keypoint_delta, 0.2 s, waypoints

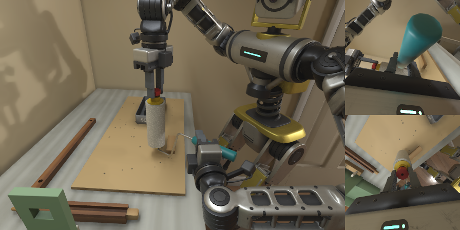R -42 201 502, 1 100 0, 54 -1 84, 31. L 83 307 425, -6 -1 100, 1 100 1, 25. Base. Camera 448, 2 48 88, 100 -4 0

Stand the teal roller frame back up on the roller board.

R501500500510500534489500469 L500500500500474500501524500 B500500500
